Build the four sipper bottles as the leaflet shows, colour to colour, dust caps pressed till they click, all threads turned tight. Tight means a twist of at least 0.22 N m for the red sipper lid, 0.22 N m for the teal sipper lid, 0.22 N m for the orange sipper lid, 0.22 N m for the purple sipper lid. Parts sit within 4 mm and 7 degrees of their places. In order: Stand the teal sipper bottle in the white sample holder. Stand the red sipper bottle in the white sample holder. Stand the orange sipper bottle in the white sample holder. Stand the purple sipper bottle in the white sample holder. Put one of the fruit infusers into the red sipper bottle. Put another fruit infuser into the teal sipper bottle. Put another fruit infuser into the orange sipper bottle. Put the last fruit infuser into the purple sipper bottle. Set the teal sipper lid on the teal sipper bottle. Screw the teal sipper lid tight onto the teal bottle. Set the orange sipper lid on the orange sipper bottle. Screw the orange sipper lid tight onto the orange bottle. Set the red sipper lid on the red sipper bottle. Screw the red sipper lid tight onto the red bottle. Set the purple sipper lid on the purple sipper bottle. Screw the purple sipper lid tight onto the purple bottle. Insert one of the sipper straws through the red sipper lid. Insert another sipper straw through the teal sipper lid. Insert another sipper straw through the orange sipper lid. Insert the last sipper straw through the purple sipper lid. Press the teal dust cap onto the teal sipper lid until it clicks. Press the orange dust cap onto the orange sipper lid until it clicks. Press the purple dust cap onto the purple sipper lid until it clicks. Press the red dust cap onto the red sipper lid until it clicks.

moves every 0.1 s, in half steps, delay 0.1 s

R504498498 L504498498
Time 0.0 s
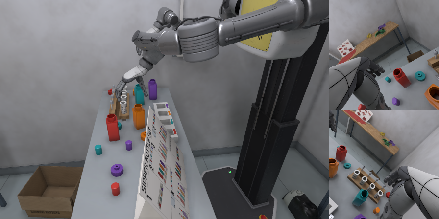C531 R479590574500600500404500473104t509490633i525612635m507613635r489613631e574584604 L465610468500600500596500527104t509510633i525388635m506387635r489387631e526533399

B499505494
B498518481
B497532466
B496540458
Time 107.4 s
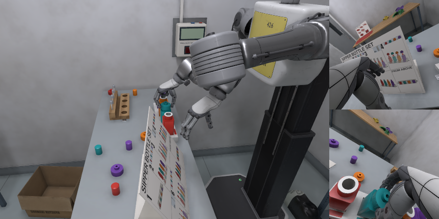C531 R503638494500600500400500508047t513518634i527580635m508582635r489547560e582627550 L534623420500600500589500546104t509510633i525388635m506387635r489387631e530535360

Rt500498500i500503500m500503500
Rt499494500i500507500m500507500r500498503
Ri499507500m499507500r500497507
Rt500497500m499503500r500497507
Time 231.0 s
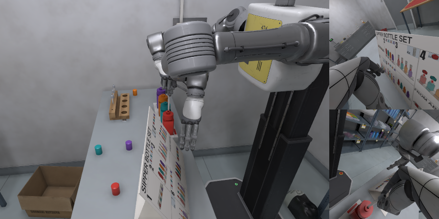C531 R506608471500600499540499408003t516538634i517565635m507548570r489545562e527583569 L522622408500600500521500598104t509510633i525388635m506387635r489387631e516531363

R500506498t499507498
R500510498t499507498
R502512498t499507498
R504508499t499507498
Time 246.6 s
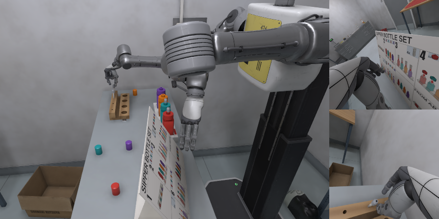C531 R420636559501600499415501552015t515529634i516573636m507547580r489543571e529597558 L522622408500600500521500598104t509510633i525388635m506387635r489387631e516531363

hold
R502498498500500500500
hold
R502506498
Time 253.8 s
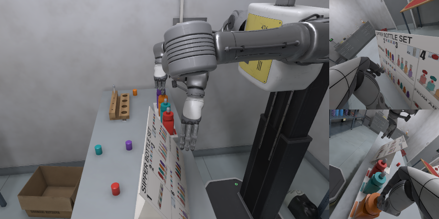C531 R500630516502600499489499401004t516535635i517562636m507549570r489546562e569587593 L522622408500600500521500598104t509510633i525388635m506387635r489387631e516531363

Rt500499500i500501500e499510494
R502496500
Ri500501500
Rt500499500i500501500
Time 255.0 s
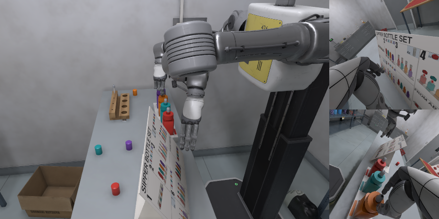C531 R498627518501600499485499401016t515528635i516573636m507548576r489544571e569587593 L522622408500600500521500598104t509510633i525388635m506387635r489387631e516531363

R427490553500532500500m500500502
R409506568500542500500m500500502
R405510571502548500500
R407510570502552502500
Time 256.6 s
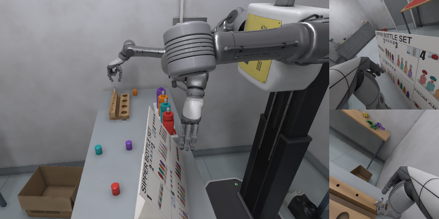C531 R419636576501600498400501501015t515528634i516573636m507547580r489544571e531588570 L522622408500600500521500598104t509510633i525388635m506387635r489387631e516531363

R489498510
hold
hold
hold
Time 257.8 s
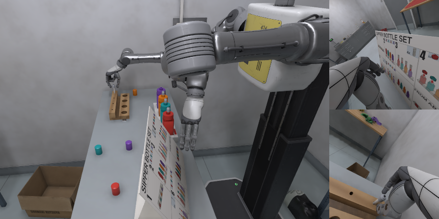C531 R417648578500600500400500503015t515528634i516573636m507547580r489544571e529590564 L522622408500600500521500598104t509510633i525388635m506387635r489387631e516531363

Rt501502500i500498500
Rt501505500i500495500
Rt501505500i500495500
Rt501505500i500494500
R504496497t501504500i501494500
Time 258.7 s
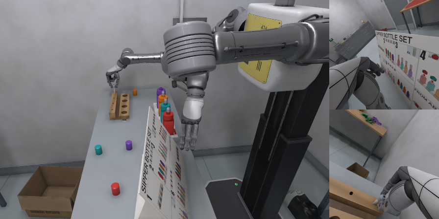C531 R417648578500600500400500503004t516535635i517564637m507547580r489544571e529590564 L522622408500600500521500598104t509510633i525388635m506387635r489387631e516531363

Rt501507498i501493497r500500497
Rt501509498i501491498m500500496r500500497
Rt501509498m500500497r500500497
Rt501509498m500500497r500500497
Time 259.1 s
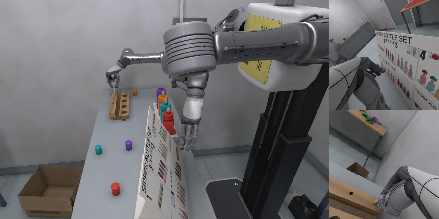C531 R417648578500600500400500503003t516536634i517563636m507547576r489544568e529590564 L522622408500600500521500598104t509510633i525388635m506387635r489387631e516531363

Rt501508498m500500497r500500497
hold
R504494497t501508498m500500497r500501497
R504478497
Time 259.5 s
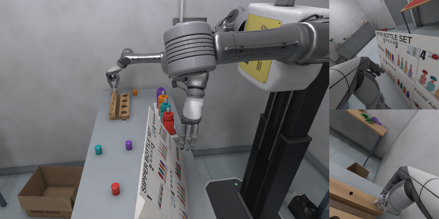C531 R417648578500600500400500503003t516536635i517563636m507547573r489544565e529590565 L522622408500600500521500598104t509510633i525388635m506387635r489387631e516531363

R504458499
R504440499t501508498m500501498r500501499
R504430497
R502436498
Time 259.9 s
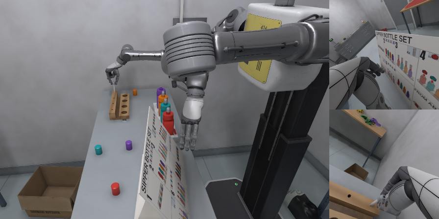C531 R417639578500600500400500503004t516535635i517563636m507548571r489545562e530588568 L522622408500600500521500598104t509510633i525388635m506387635r489387631e516531363

R502452498
R502474498
hold
hold
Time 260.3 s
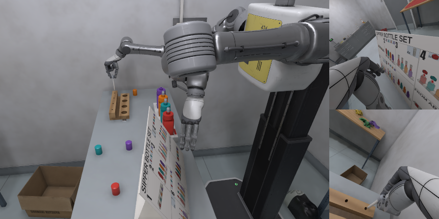C531 R417631578500600500400500503004t516535635i517563636m507548570r489546562e530586570 L522622408500600500521500598104t509510633i525388635m506387635r489387631e516531362

hold
R528488486500494500500
R556478471500488500500
R581470462500480500500
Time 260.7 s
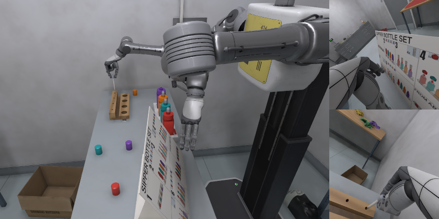C531 R420629576500600500400500500004t516535635i517563636m507548570r489546562e535588573 L522622408500600500521500598104t509510633i525388635m506387635r489387631e516531363

R598466453500472500500
R606464450498466500500
R607464448498460498500
R607462448497456496500
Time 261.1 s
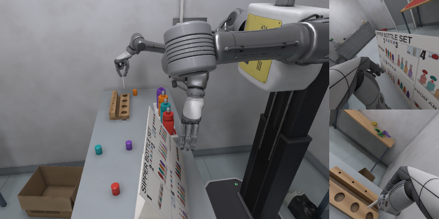C531 R441622566499600501402499478004t516535635i517563636m507548570r489546562e553590585 L522622408500600500521500598104t509510633i525388635m506387635r489387631e516531362

R607462448497456496500
R607462448498456498500
R607462448496454499500
R607462448495456497500
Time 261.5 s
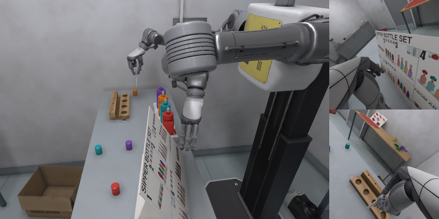C531 R464615555498600501414499448004t516536635i517563636m507548570r489546562e569585594 L522622408500600500521500598104t509510633i525388635m506387635r489387631e516531362

R607464448497458496500
R607466448497462496500
R604470448497468496500
R583488457497478496500
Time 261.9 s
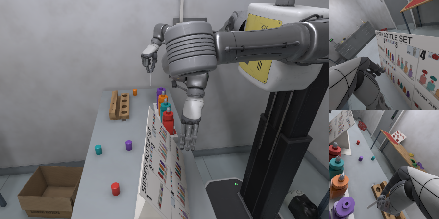C531 R487607544499600499433499426004t516536635i517563636m507548570r489546562e581580600 L522622408500600500521500598104t509510633i525388635m506387635r489387631e516531362

R556504471498486498500
R530506485498492498500
R511502494
hold
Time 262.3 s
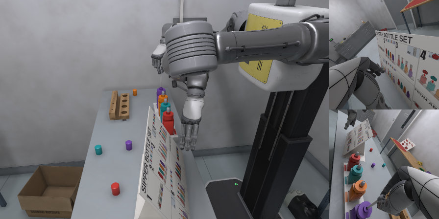C531 R497607539500600498440499420004t516536635i517563636m507548570r489546562e585580600 L522622408500600500521500598104t509510633i525388635m506387635r489387631e516531362

hold
R502500498
R502504498
R502510500
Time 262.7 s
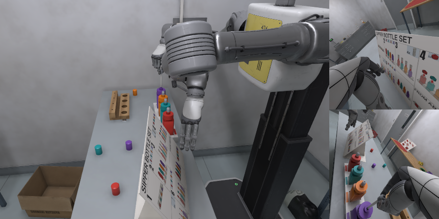C531 R497608539500600498440499420004t516536635i517563636m507548570r489546562e585580600 L522622408500600500521500598104t509510633i525388635m506387635r489387631e516531362

R502512500
R502508498
hold
hold
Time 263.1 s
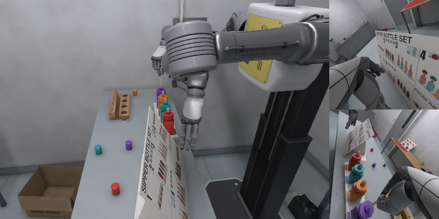C531 R497610539500600498440499420004t516536635i517563636m507548570r489546562e585581599 L522622408500600500521500598104t509510633i525388635m506387635r489387631e516531362

hold
hold
R504518499
R504540499e506526487
R502550500e508532483
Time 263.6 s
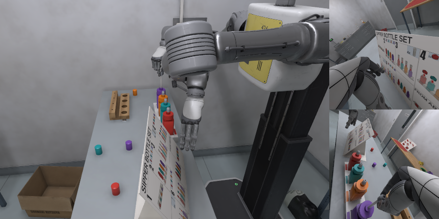C531 R497613539500600498440499420004t516536635i517563636m507548570r489546562e587584598 L522622408500600500521500598104t509510633i525388635m506387635r489387631e516531362

R502554498
R504554497
R504552497
R504538497
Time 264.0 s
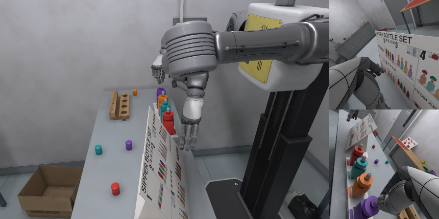C531 R497626539501600498440499420004t516536635i517563636m507548570r489546562e589590595 L522622408500600500521500598104t509510633i525388635m506387635r489387631e516531362

R504522497t500506499i501494498
R502508500t500502499i500498499
Rt500499500i500501500
hold
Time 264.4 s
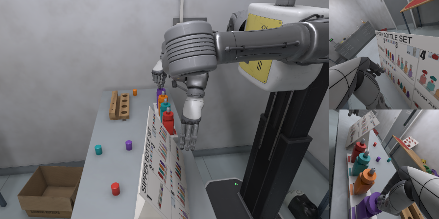C531 R497630539500600498440499420005t516535635i517563636m507548570r489546562e590591594 L522622408500600500521500598104t509510633i525388635m506387635r489387631e516531362

Rt500499500i500501500
Rt500499500i500501500
Rt500497500i500503500
Rt499495499i499507499m500500502r500499503
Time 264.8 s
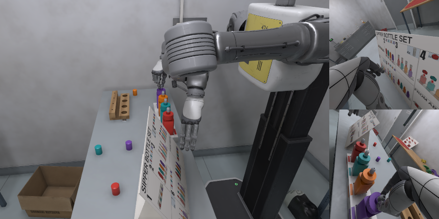C531 R497630539500600498440499420007t516533635i517565636m507548570r489546562e590591594 L522622408500600500521500598104t509510633i525388635m506387635r489387631e516531362

Rm500498504r500499505
Rt500499500i499504500m500498505r500499506
R502496498t500501500i500501500m499499505r500499505
R502478498i500499500m499499504r500499504
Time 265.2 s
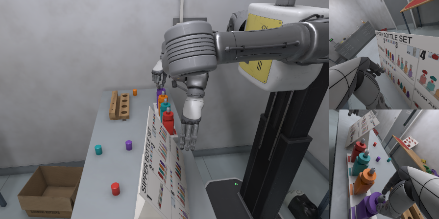C531 R497630539500600498440499420013t515529634i516571636m507546574r489544568e590591594 L522622408500600500521500598104t509510633i525388635m506387635r489387631e516531362

R504456497t500501500m500500502
R504446499m500500502
R502450498m500501502r500500501
R502466498
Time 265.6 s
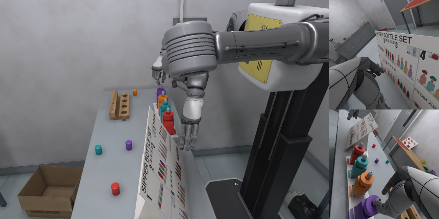C531 R497622539500600498440499420011t515531634i516571636m507546577r489543571e588586597 L522622408500600500521500598104t509510633i525388635m506387635r489387631e516531362

Rm500501502
Rm500501502
R502498500
hold
Rt500498501i500504501m500500503
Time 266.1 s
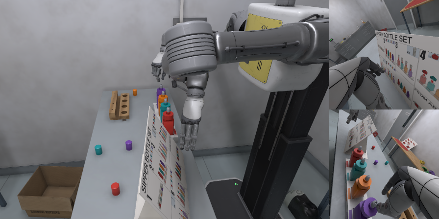C531 R497619539500600498440499420012t515531634i516570636m507547580r489543571e588585597 L522622408500600500521500598104t509510633i525388635m506387635r489387631e516531362

Rt498487502i501516502m499500516
Rt495472502i504529502m498518541
Rt494465499i508534499m497547550
Rt496472496i506524497m499556536
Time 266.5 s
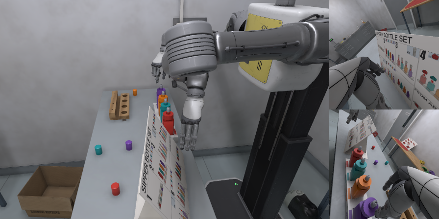C531 R497619539500600498440499420059t511505637i520599638m505563621r489543571e588585597 L522622408500600500521500598104t509510633i525388635m506387635r489387631e516531362

Ri506514497m502548514
Rm503526502
Rm502512500
R502498498t500502501i500501500m500498500
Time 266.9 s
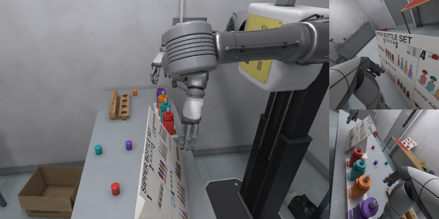C531 R497619539500600498440499420104t509491633i526612635m507612635r489543571e588585597 L522622408500600500521500598104t509510633i525388635m506387635r489387631e516531362

R492488485t501506501i500496501m500492500e477508493
R479478467502502500500t501509501i500492501m500488500
R461492441502504500500t502511500i500490500m500489500
R446514419500504500500t502510500i500490500m500489500
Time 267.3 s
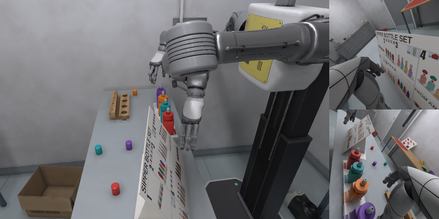C531 R492617533501600499439500421086t510500634i526604636m507600635r489543571e579588595 L522622408500600500521500598104t509510633i525388635m506387635r489387631e516531362

R436528410500506502500t502510500i500491499m500489500
R436532406500506502500t502510500i500491500m500489500e417556431
R438534406498506502500t502510500i500490500m500489500e422556423
R438534408498508502500t502510500i500489500m500495500e425550420
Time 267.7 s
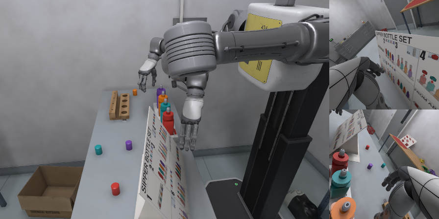C531 R477624513501600499436500423061t512512634i526592636m507586635r489543571e560598581 L522622408500600500521500598104t509510633i525388635m506387635r489387631e516531363

R438534408500508502500t501509500i500489500m500495500e429544416
R437536406500508502500t500502500i500499500
R438536406501508504500t500498500i500499500m500499500
R438536406501510504500t500500501i500497500m500498500
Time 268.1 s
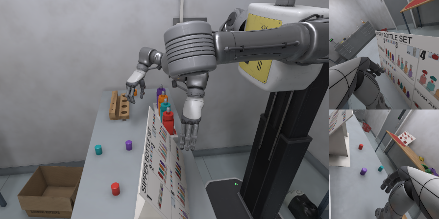C531 R462633493501600499431500427049t513518634i526585636m507582635r489543571e545606563 L522622408500600500521500598104t509510633i525388635m506387635r489387631e516531363

R436534408500510502500t500502500i500498500
R436534408500508502500t500507499i500497499m500496499r500500498
R438536408501508504500t500502500i500499500m500499500r499500500
R438536408501508504500m500501500r500500501
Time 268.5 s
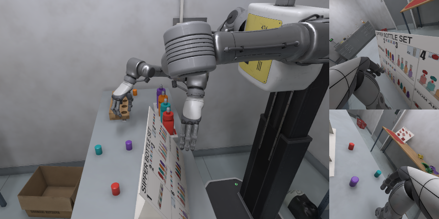C531 R448641474501600500427501432042t514522634i526581635m507579635r489543570e533608543 L522622408500600500521500598104t509510633i525388635m506387635r489387631e516531363

R438536408501508504500t500499500r500500501
R438536408501508504500m500501500
R438536408500506502500
R438534412498506502500
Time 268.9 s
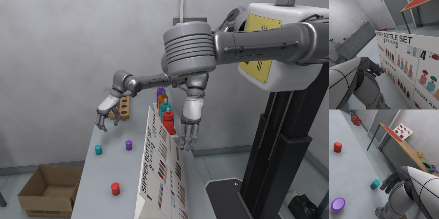C531 R433649454502600501423502436044t514521634i526581636m507581635r489543571e522605521 L522622408500600500521500598104t509510633i525388635m506387635r489387631e516531363

R451528426
R465520444501504504500
R481510470
R497502490
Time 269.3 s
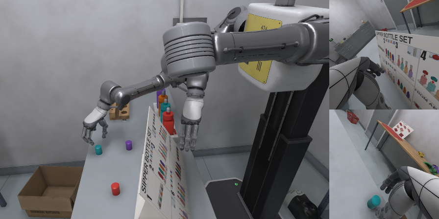C531 R424654441501600501422502438044t514521634i526581636m507581635r489543571e517599506 L522622407500600500521500598104t509510633i525388635m506387635r489387631e516531363

hold
hold
hold
hold
hold
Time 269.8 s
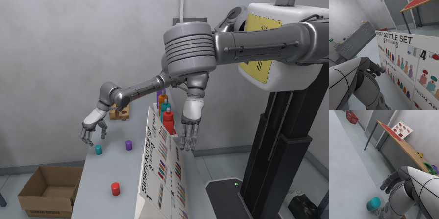C531 R424654441500600501422501438044t514521634i526581636m507581635r489543571e517599505 L522622408500600500521500598104t509510633i525388635m506387635r489387631e516531363

R502500502
hold
hold
R502520500
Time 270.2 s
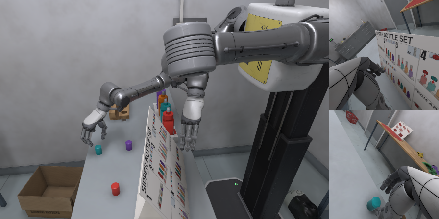C531 R424654441500600501422501438044t514521634i526581636m507581635r489543571e517599505 L522622408500600500521500598104t509510633i525388635m506387635r489387631e516531363

R502544500
R504554501
R503546504t500501500i500497500m500498500
R502528502t501504500i500494500m500495500
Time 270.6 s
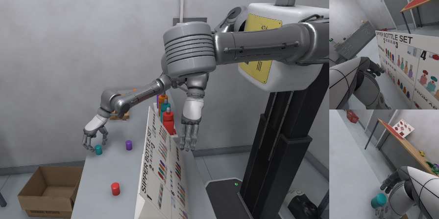C531 R424665441501600501422501438043t514521634i526580636m507580635r489543571e518600502 L522622407500600500521500598104t509510633i525388635m506387635r489387631e516531363

hold
Rt501504500i500494500m500495500
R504498501t501503500i500494500m500495500
Rt500503500i500494500m500495500
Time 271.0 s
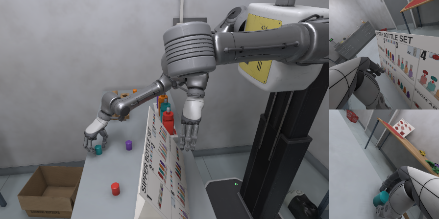C531 R424666441500600500422501438032t514526634i526573636m507574635r489543571e518600501 L522622408500600500521500598104t509510633i525388635m506387635r489387631e516531363

Rt501503500i500494500m500495500
Rt501503500i500494500m500495500
Rt500499500i500498499m500495500
Rm500498500
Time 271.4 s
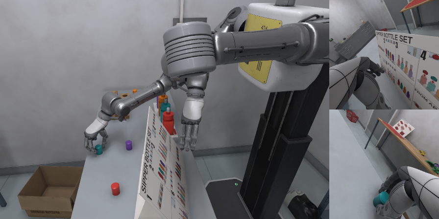C531 R424666441500600501422501438026t515526634i526568636m507569636r489543571e518600501 L522622407500600500521500598104t509510633i525388635m506387635r489387631e516531363

R505496503t501512497i499493498m500496498r500500499
Rt503526493i498487497m500492496r500500497
R502496502t504533489i497483495m499487494
Rt503531490r500500497
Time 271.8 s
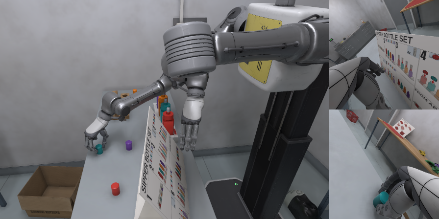C531 R424666442500600501422501438023t515529634i526567636m507568635r489543569e518600501 L522622408500600500521500598104t509510633i525388635m506387635r489387631e516531363

Rt503531489i497482493m499486494r500500497
R504484499t503531489r500500497
R504460501t503531489r500500497
R502444502t503531489r500501497
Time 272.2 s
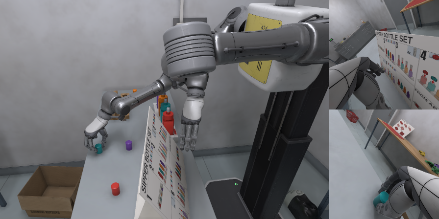C531 R424662442500600501422500438022t515529634i526566636m506568635r489544565e518600503 L522622407500600500521500598104t509510633i525388635m506387635r489387631e516531363

R502440500t503531489r500501497
R504454501t503531489r500501497
Rt503531489r500501497
R502494500t503531489
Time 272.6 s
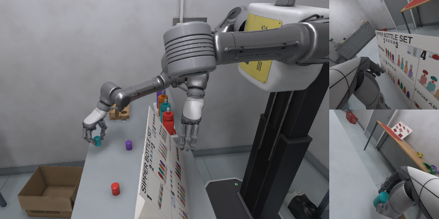C531 R425654442500600500422500438022t515529634i526566636m506568635r489545562e517600506 L522622408500600500521500598104t509510633i525388635m506387635r489387631e516531363

Rt502523493i497486495m500490496r500501498
Rt501522493i498487495m500491496r500502499
R515492508500496500500t501522493
R535482521500492500500t501522493
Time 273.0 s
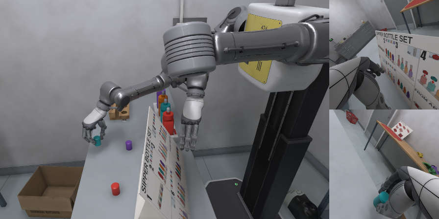C531 R425653442500600501422501437022t515528634i526566635m507568635r489547560e518600507 L522622407500600500521500598104t509510633i525388635m506387635r489387631e516531363

R556472536498486500500t502524493i497486495m500490496
R576462551498478498500t502527492i497485495m500489496
R590458559499472496500t503530490i496483494m499487495
R594456561499466496500t503531489m499487494
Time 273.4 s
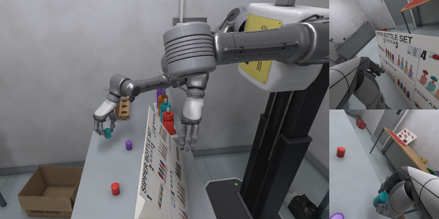C531 R440646452500600500432500426022t515529634i526566636m507568635r489547560e525607525 L522622408500600500521500598104t509510633i525388635m506387635r489387631e516531363

R592456559499462496500t503531489i496482493m499486494
R592456559499458494500t503531489
R592454561499456494500t503531489
R594454561497456494500t503531489
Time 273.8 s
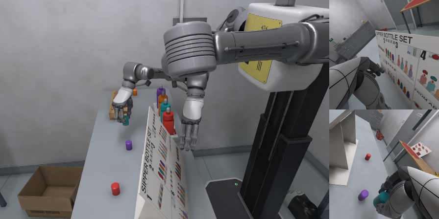C531 R460636465500600500457500410022t515529634i525566636m507568635r489547560e532606546 L522622408500600500521500598104t509510633i525388635m506387635r489387631e516531363

R594456561497458494500t503531489
R594454559499458494500t503531489
R594454559499458494500t503531489
R594456559499460494500t502531489
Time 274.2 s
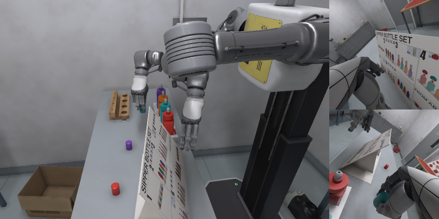C531 R480626478502600499487499401022t515529634i525566636m507568635r489547560e538600564 L522622408500600500521500598104t509510633i525388635m506387635r489387631e516531363

R591456557499464494500t502531489m499487494
R592458559499468496500t502531489
R583470552499474496500t502531489
R562490537501482496500t502531489
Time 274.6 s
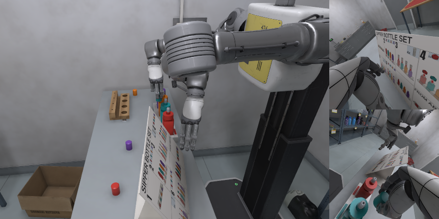C531 R499618491503600499511498401022t515529634i525566636m506568635r489547560e547592579 L522622408500600500521500598104t509510633i525388635m506387635r489387631e516531363

R537504521501490496500t502531489
R515504508t502531489
Rt502531489
Rt502531489
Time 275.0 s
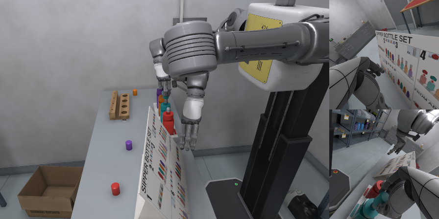C531 R504619494505600499515499401022t515529634i525566636m506568635r489547560e550591582 L522622408500600500521500598104t509510633i525388635m506387635r489387631e516531363

Rt502531489
Rt502531489
Rt502531489
R504500497t502531489
Rt502531489m500487495
